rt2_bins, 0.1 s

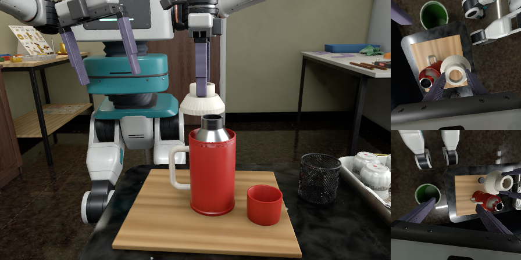R 414 26 300, 1 19 -98, 31 93 19, 128. L 389 242 258, 1 0 -100, -99 17 -1, 61. Base. Camera 1090 196 391, -95 3 -32, 4 100 -2

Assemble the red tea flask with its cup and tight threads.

0 140 136 121 141 133 108 0 138 136 140 128 128 154 151 128 128 128
